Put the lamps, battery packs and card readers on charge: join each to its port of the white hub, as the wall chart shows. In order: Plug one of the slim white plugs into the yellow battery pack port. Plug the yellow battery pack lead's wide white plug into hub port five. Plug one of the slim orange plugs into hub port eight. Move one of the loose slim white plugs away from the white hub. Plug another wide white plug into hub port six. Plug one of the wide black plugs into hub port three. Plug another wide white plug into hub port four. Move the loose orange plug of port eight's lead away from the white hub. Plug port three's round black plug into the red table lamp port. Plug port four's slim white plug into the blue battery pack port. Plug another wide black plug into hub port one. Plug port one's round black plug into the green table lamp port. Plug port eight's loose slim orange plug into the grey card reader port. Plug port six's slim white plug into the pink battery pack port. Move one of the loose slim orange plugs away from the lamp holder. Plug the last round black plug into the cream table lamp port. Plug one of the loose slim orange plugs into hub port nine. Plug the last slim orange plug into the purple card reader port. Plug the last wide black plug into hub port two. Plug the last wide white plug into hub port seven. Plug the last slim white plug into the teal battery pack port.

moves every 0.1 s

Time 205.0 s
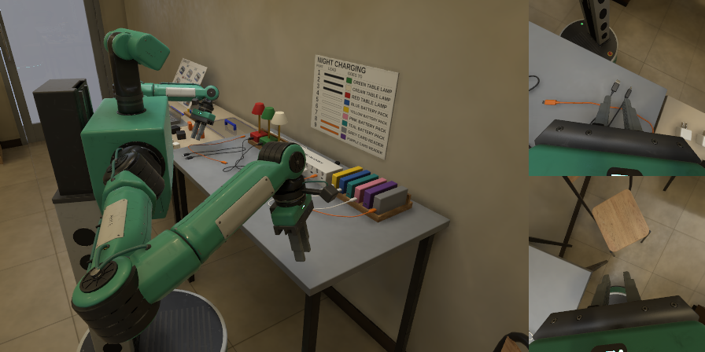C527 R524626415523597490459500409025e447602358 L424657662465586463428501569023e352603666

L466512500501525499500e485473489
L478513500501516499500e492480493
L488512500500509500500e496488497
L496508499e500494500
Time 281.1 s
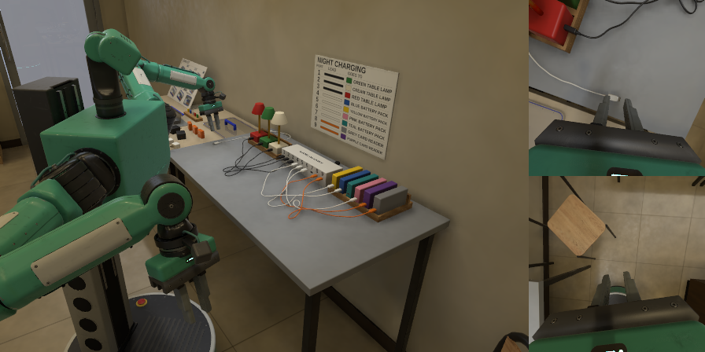C527 R474626374519597483432500426025e384602345 L447658696519596479425500434026e366575653

L499499501498536499500
L499499501498537499500
L499500502498537499500
L499500502498537499500
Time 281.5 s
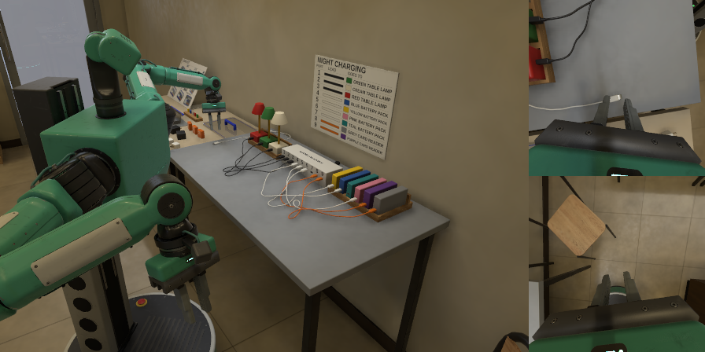C527 R474626374519597483432500426025e384602345 L447659696506595469402500481026e372581657

L498500502498537499500
L498500503498536500500
L498501503498534500503
L498505502499529500500
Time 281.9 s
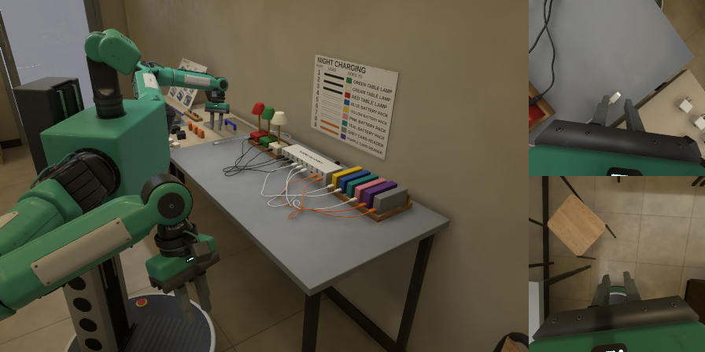C527 R474626374519597483432500426025e384602345 L447659698490594468405501532029e379585661

L498508502499523500500
L498510501499515501500
L499510501500508501500
L499507500500503500500
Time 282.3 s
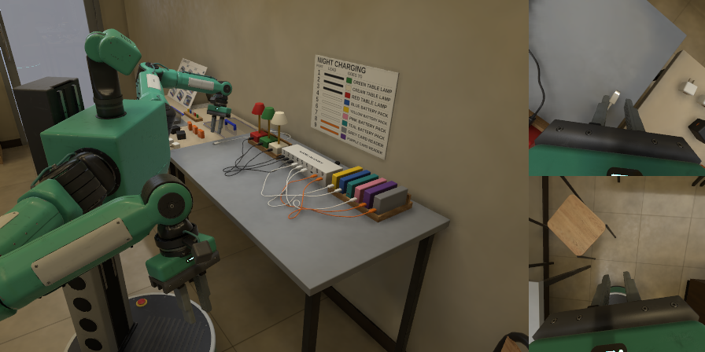C527 R474626374519597483432500426025e384602345 L446664698483594470413500549029e383586662

L499503500
hold
hold
hold
L500502500500507500500
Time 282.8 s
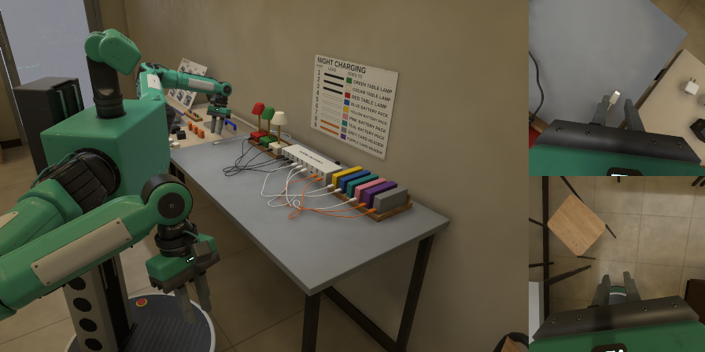C527 R474626374519597483432500426025e384602345 L446664698483594470413501549029e383586662

L501506501500514500500
L502511501501519500500
L502515502501521500500
L501519501500516500500
